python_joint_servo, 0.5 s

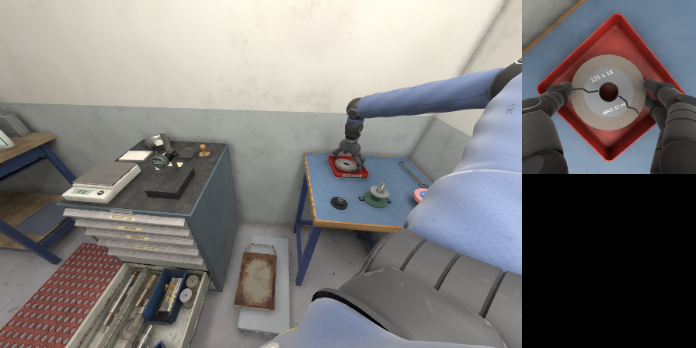R joints -22 108 -3 91 -63 -2 -92, 579 -920 33, 5 -31 -95, -99 -17 1, 115, tips 0 -70 177, 15 66 178, -15 67 178. Torso joints 651. Base. Head -32 38. Camera 128 -56 628, 67 -41 -63, -52 -85 0
arm.servo_j([-0.386, 1.884, -0.048, 1.582, -1.107, -0.037, -1.610])
arm.gripper.move(0.115)
arm.move_thumb(0.000, -0.070, 0.177)
arm.move_index(0.015, 0.066, 0.178)
arm.move_middle(-0.015, 0.067, 0.178)
torso.move(0.651)
base.move(0.000, 0.000, 0.000)
head.move(-0.550, 0.671)

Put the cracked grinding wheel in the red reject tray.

arm.servo_j([-0.384, 1.883, -0.050, 1.582, -1.107, -0.038, -1.610])
arm.gripper.move(0.118)
arm.move_thumb(0.000, -0.073, 0.177)
arm.move_index(0.015, 0.069, 0.178)
arm.move_middle(-0.015, 0.070, 0.178)
head.move(-0.548, 0.671)
